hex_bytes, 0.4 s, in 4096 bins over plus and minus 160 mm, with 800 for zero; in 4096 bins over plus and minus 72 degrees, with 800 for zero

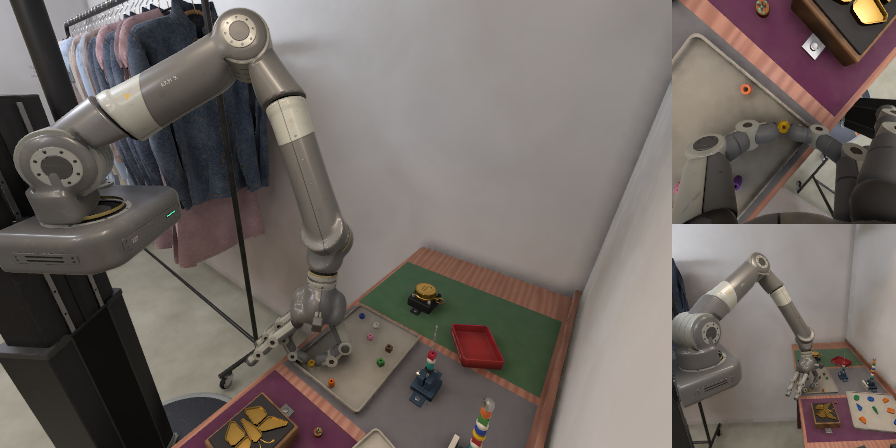R -54 541 466, -13 96 -25, -99 -12 7, 10, tips 0 -18 157, 30 119 161, 0 15 160, -30 120 161. Base. Camera 1431, 0 42 91, 100 0 0

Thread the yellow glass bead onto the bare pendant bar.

8057F87F0800800800F378008008008007B88308008008008007B4833800800800
